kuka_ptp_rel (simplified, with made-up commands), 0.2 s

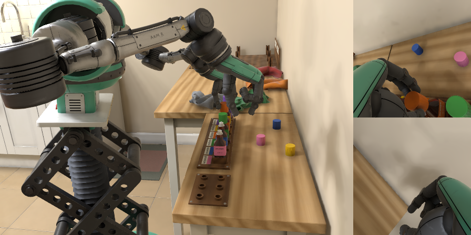R joints 105 100 -93 136 70 -65 40, 404 -330 253, 0 1 -100, 100 0 0, 11, tips 15 29 124, 15 65 126, 6 44 74, -10 40 66, -21 39 60. L joints 53 35 -65 121 21 -100 81, 452 80 126, -1 0 -100, -97 -26 1, 23, tips 15 -27 124, 24 -64 126, 6 -66 125, -10 -41 60, -21 -40 54. Torso joints 264. Camera 199 -1050 524, 7 93 -35, 99 -10 -7

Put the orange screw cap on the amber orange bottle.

R: GRIP(10.1)
L: PTP_REL {A1 -0.67, A2 0.38, A3 -0.56, A4 -0.42, A5 -0.57, A6 1.71, A7 -0.56}
L: GRIP(8.1)
L: SET_thumb({thumb_x -0.1, thumb_y 1.8, thumb_z -0.2})
L: SET_ring({ring_x 0.1, ring_y 0.2, ring_z 1.2})
